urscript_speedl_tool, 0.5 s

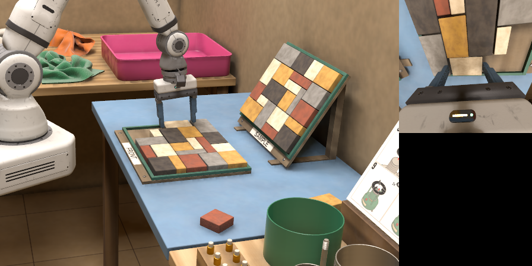R -31 622 1656, 9 99 4, -95 10 -31, 80. Camera 661, 2 37 93, 100 -5 0

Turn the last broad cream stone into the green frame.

speedl(in_tool([0.000, -0.007, 0.001, 0.00, 0.00, 0.00]), a=5)
rq_move(69)
